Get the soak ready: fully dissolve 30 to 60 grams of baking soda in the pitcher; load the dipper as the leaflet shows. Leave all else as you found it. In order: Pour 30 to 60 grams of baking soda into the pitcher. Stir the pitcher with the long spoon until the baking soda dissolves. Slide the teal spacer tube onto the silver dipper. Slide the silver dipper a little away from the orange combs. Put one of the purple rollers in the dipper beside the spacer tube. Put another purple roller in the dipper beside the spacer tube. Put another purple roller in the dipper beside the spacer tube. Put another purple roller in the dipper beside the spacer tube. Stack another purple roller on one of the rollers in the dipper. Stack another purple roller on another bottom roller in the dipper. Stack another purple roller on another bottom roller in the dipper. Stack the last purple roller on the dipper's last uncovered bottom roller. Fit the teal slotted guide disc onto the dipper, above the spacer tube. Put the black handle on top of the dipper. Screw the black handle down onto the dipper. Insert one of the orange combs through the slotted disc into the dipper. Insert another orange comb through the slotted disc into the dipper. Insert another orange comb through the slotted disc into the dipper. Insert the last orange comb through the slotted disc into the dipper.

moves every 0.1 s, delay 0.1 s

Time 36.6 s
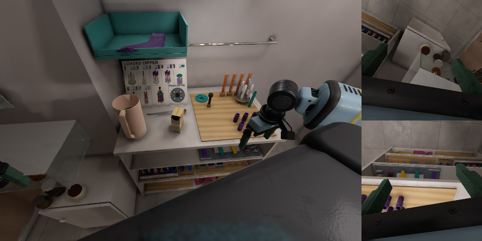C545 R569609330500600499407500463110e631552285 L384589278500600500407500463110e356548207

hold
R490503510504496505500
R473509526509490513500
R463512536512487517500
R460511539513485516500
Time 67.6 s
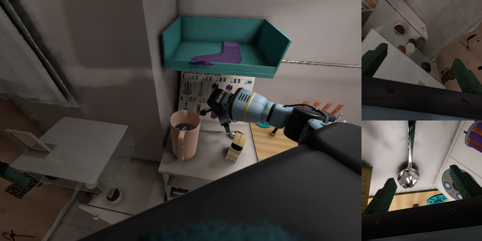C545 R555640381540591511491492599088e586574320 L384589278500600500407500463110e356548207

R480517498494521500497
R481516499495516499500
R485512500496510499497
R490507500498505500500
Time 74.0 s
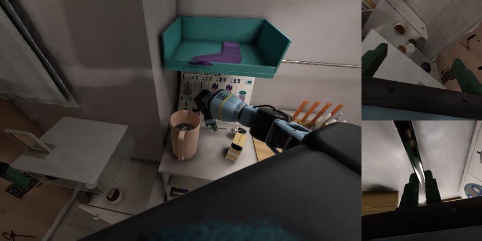C545 R546648380541591493518500598012e567577324 L384589278500600500407500463110e356548207

hold
hold
hold
hold
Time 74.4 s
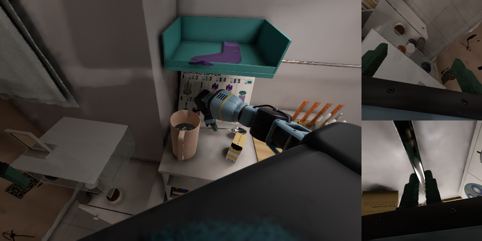C545 R546648380541591493518500598012e567577324 L384589278500600500407500463110e356548207

hold
hold
hold
hold
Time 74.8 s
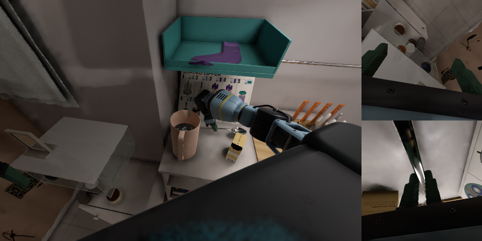C545 R546648380541591493518500598012e567577324 L384589278500600500407500463110e356548207

hold
hold
hold
hold
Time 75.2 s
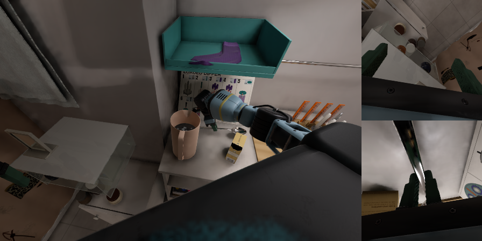C545 R546648380541591493518500598012e567577324 L384589278500600500407500463110e356548207

hold
hold
hold
hold
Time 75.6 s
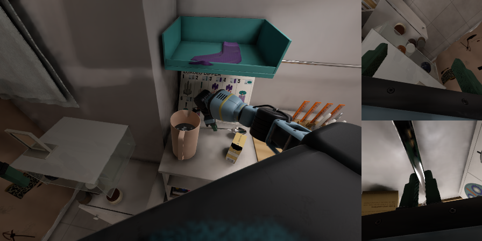C545 R546648380541591493518500598012e567577324 L384589278500600500407500463110e356548207

hold
hold
hold
hold
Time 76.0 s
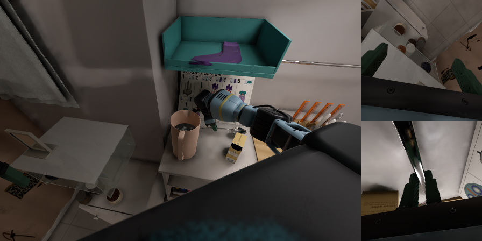C545 R546648380541591493518500598012e567577324 L384589278500600500407500463110e356548207

hold
hold
hold
hold
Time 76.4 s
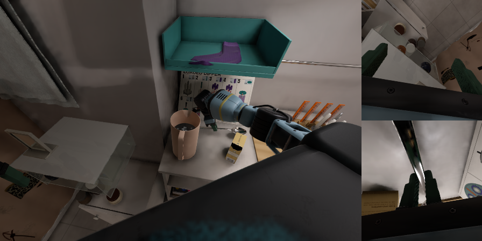C545 R546648380541591493518500598012e567577324 L384589278500600500407500463110e356548207

hold
hold
hold
hold
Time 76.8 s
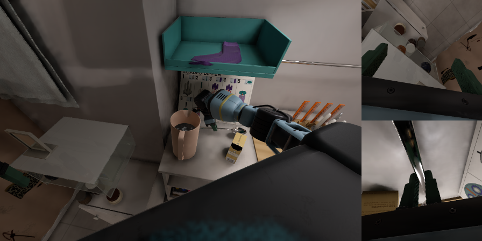C545 R546648380541591493518500598012e567577324 L384589278500600500407500463110e356548207

hold
hold
R506490496505499501500
R512481492509497503500
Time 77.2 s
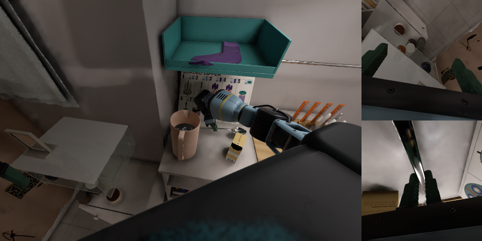C545 R547646379541591496518497598012e572577323 L384589278500600500407500463110e356548207

R516477490511497504500
R513474488513496504500
R509469486515495505500
R506465485515494507500
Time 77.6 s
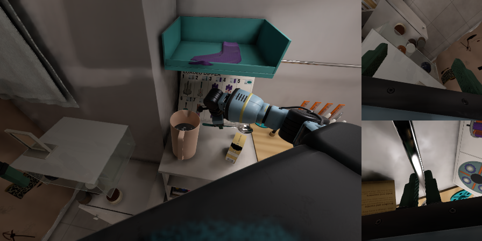C545 R553634375534593517512478597012e594573317 L384589278500600500407500463110e356548207

R502461483515492509500e545479480
R497458483514492510500e539476481
R492458483512493511500
R487458484509493512500
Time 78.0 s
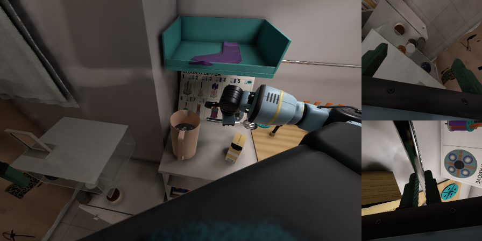C545 R552616367516590540507459591012e611564309 L383589278500600500407500463110e356548207

R483458485506493513500
R479457487503494514500
R477458488501495514500
R476459490500495514500
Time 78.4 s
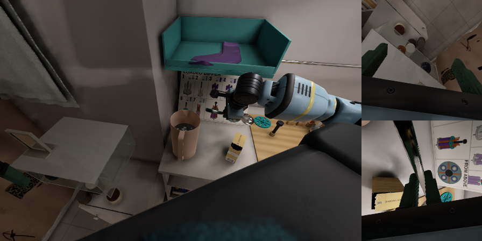C545 R543598361494589546508455589012e617557305 L384589278500600500407500463110e356548207

R475458492499494514500
R474458493497494515500
R473458494496494515500e497490506
R473458494495494515500
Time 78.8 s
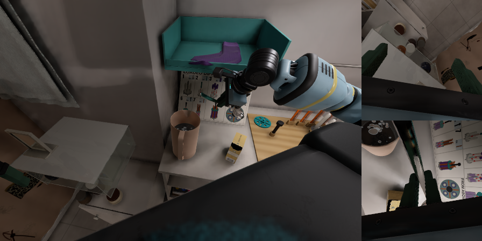C545 R532579358470586541510460591012e617553306 L384589278500600500407500463110e356548207

R471458495494493516500
R468461495492493517500
R466463495491493517500
R462467494490493518500
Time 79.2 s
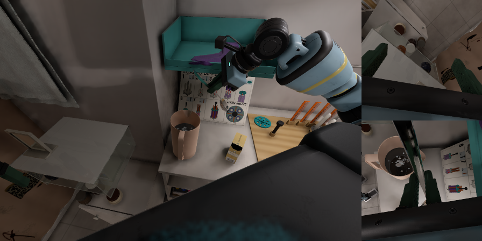C545 R518562355446580526509474596012e611553312 L384589278500600500407500463110e356548207

R459471493489494518500
R459479493488495517500
R461489493489495516500
R469499495491496513500
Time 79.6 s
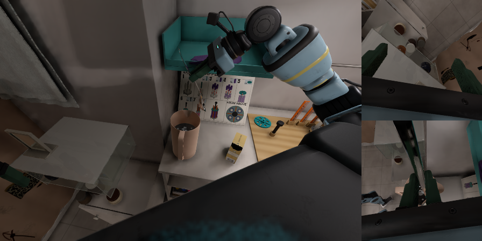C545 R501553352425566508504493600012e601557318 L384589278500600500407500463110e356548207

R480504497494498509500
R490505498497499505500
R496503499
hold
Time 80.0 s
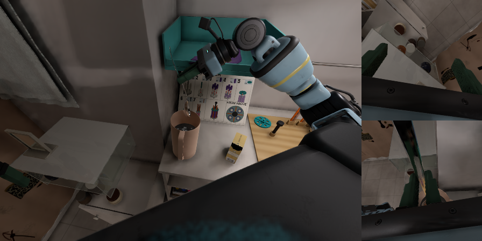C545 R495554351419559502503500600012e598561319 L384589278500600500407500463110e356548207

hold
hold
hold
hold
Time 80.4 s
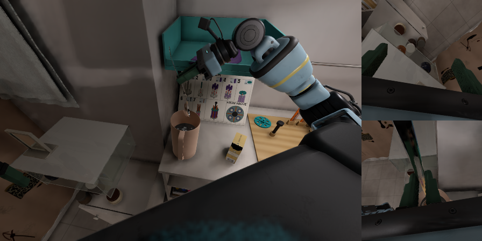C545 R495554351419559502503500600012e598561319 L384589278500600500407500463110e356548207

hold
hold
hold
hold
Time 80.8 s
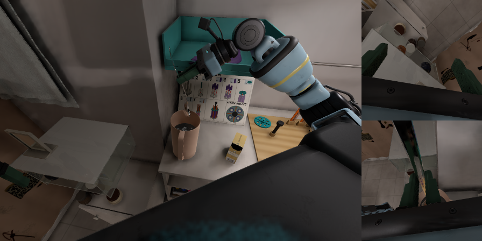C545 R495554351419559502503500600012e598561319 L384589278500600500407500463110e356548207

hold
hold
hold
hold
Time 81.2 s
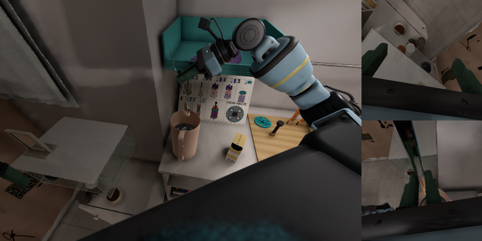C545 R495554351419559502503500600012e598561319 L384589278500600500407500463110e356548207

hold
hold
hold
R501517500
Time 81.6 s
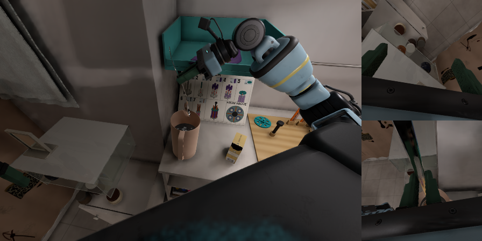C545 R495554351419559502503500600012e598561319 L384589278500600500407500463110e356548207

R501533500
R502540499
R503538499
R503539500499500500500
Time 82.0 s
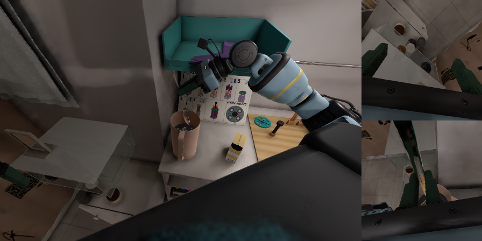C545 R495570351419559502503499600012e602567314 L384589278500600500407500463110e356548207

R502539500e508510490
R503539500
R504538500
R505538500500500499500
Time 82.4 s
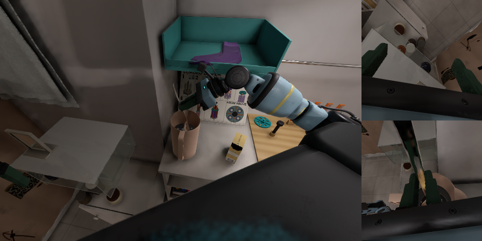C545 R497587351419559502502500600012e605572310 L384589278500600500407500463110e356548207

R505537500500500497500
R505534500500500496500
R504531500500500495500
R504523500500500496500
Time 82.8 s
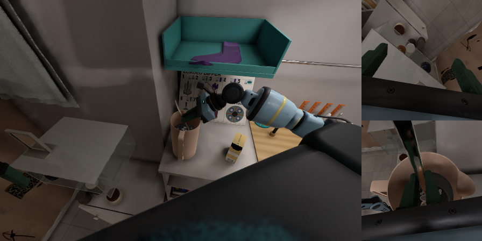C545 R499602351422563502502500600012e605576307 L384589278500600500407500463110e356548207

R502515500500500497500
R498506504503500500500
R492499508505500504500
R487491507504500508500
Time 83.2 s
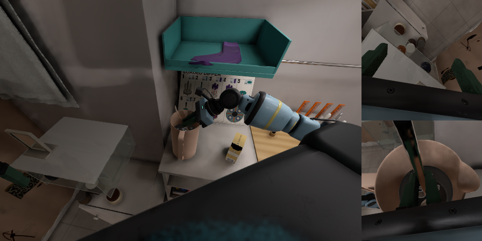C545 R498606353422562504502496600012e604578307 L384589278500600500407500463110e356548207

R484486502501500510500
R486487495498500509500
R491491491495500507500
R499498489493500502500
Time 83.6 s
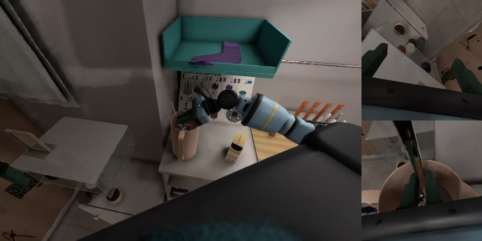C545 R492601351415552503503499600012e603580307 L384589278500600500407500463110e356548207

R506505490493499496500
R512512494496499492500
R516514499500500490500
R515510504503500491500
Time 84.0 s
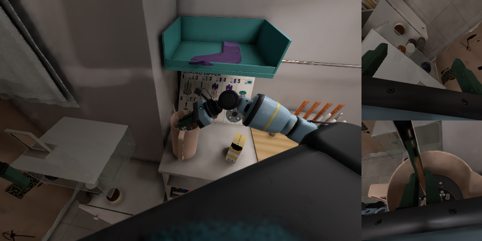C545 R496604349419559499502505600012e604579307 L384589278500600500407500463110e356548207

R510504508505499494500
R502501511506500499500
R494498511506500503500
R487491506504500507500
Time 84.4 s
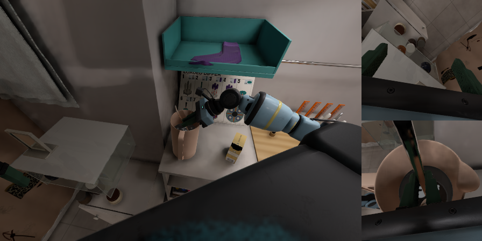C545 R498606353422562504502496600012e604578307 L384589278500600500407500463110e356548207

R484486501501500510500
R486487495498500509500
R491491492495500507500
R498498490493500502500
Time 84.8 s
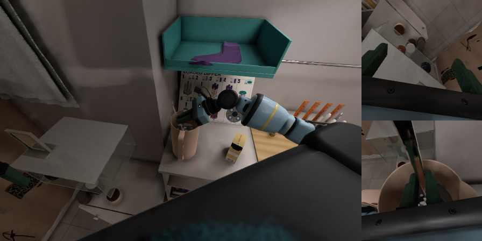C545 R492601351415552503503499600012e603581307 L384589278500600500407500463110e356548207

R506506490493500496500
R512512493496499492500
R515514498500499490500
R514510504503500491500e505489502
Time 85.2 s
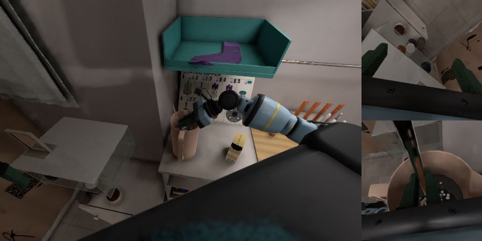C545 R496605348420560499502505600012e604579307 L384589278500600500407500463110e356548207

R510504509505500494500
R502500511506500499500
R494498510506500503500
R487492507504500507500
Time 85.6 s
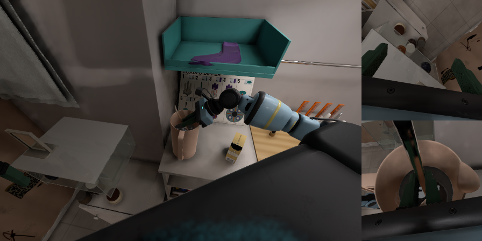C545 R498606352423563503502498600012e605577308 L383589278500600500407500463110e356548207

R484486502502500510500
R486487495498500510500
R492491491494500507500
R499498489493499501500
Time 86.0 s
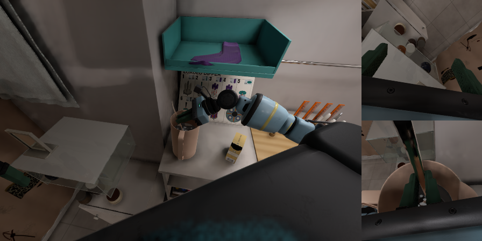C545 R492601352415552503503500600012e603580307 L384589278500600500407500463110e356548207

R505505490494499496500
R512512494496500492500
R516514498499500490500
R515510504503500491500
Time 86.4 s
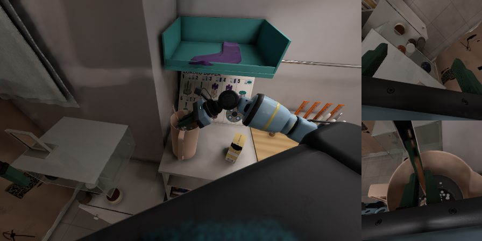C545 R496605349420560499502505600012e605578307 L384589278500600500407500463110e356548207

R510505509505500494500
R501501511506500499500
R493497511506500503500
R487491506504500507500
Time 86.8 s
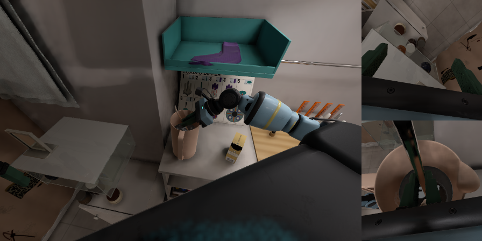C545 R497606353422562504502497600012e604577308 L383589278500600500407500463110e356548207

R484486501502500510500
R486487495498500510500
R492491491494499507500
R499499490493499501500
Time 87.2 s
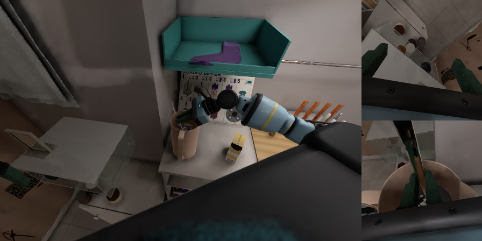C545 R492601351415552502502500600012e602580307 L384589278500600500407500463110e356548207

R505506491494500496500
R512511494496500492500
R516514498499500490500
R515510504503500491500
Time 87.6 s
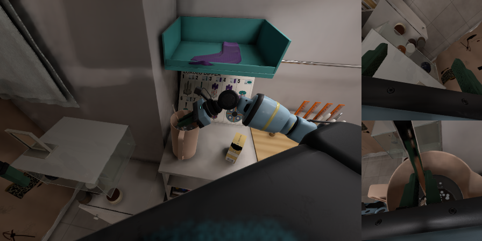C545 R496605349420560499503505600012e604578307 L384589278500600500407500463110e356548207

R510504508505499494500
R501500511506499499500
R493498511506500504500
R487492506504500508500
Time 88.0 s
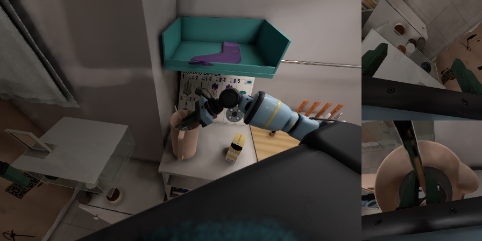C545 R497606353422562504502497600012e604578308 L383589278500600500407500463110e356548207

R484486501502500510500
R487487495498500509500
R491491491494500506500
R498498490493500501500
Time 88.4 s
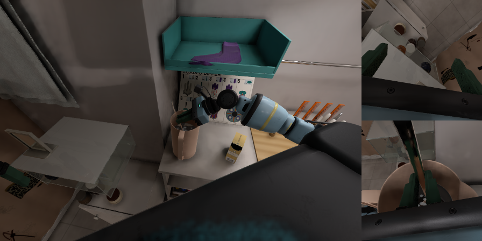C545 R492601352415552502502500600012e602580307 L384589278500600500407500463110e356548207

R506505490494500496500
R512511494496500492500
R516514498499499490500
R515511504503500492500
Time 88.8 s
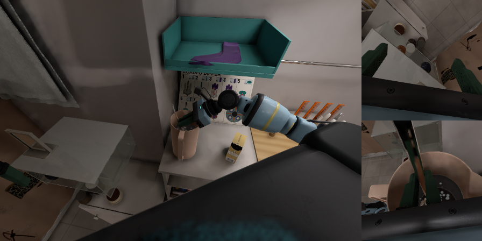C545 R496605349420561499502505600012e604578307 L383589278500600500407500463110e356548207

R511505508505500494500
R505501506
R502500503501500499500
hold
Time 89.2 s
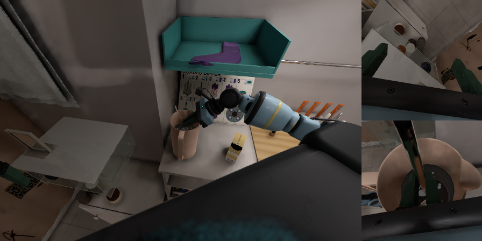C545 R499606351424565501502500600012e605577307 L383589278500600500407500463110e356548207

R500500500
hold
hold
hold
